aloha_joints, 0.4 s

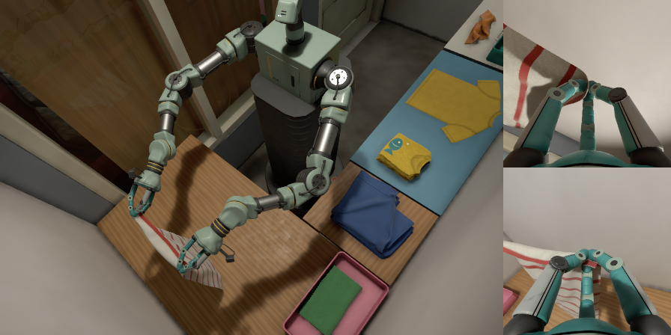R joints 91 14 -96 56 25 -24 -149, 855 -30 1266, 92 36 -17, 19 -77 -61, 0, tips 0 -3 148, 3 5 149, -10 5 147. L joints 71 26 -51 64 30 -43 -69, 858 240 1266, 98 -7 -18, 15 86 49, 0, tips 0 6 148, 8 -5 149, -7 -2 149. Torso joints 505. Base. Camera 721 612 2204, -23 -42 -88, -68 72 -16
[1.247, 0.451, -0.888, 1.120, 0.517, -0.744, -1.205, 0.00, 0.000, 0.006, 0.148, 0.008, -0.005, 0.149, -0.007, -0.002, 0.149, 1.583, 0.247, -1.675, 0.975, 0.442, -0.417, -2.598, 0.00, 0.000, -0.003, 0.148, 0.003, 0.005, 0.149, -0.010, 0.005, 0.147, 0.505, 0.000, 0.000, 0.000]

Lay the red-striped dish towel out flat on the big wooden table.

[1.240, 0.462, -0.881, 1.151, 0.515, -0.764, -1.192, 0.10, 0.000, -0.010, 0.139, -0.014, 0.008, 0.134, 0.015, 0.009, 0.134, 1.588, 0.260, -1.670, 1.008, 0.444, -0.440, -2.591, 0.31, 0.000, 0.027, 0.125, -0.032, -0.019, 0.112, 0.023, -0.013, 0.118, 0.505, 0.061, 0.000, -0.001]
